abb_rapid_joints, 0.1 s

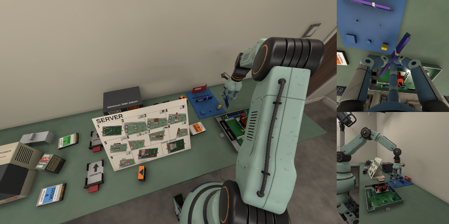R joints 33 41 79 3 55 74, 487 -327 111, -1 -1 -100, -32 -95 1, 0, tips 0 -10 145, 4 5 145, -6 5 144. Torso joints 300. Base. Camera 43 189 695, 59 -17 -79, -27 -96 0
MoveAbsJ [33.2,41.0,78.9,3.3,55.2,73.5], vmax, fine, tool0;
g_MoveTo 0.0;
Set_thumb [0.0,-10.0,144.8];
Set_index [3.7,5.1,145.0];
Set_middle [-5.6,5.3,143.7];
Set_torso [300.0];
Set_base [0.0,0.0,0.0];

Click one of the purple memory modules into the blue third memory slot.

MoveAbsJ [36.1,39.2,82.0,3.8,54.2,90.3], vmax, fine, tool0;
g_MoveTo 49.9;
Set_thumb [0.0,24.1,116.5];
Set_index [-34.2,-19.9,98.0];
Set_middle [30.5,-17.6,100.1];
Set_base [0.0,0.2,0.0];
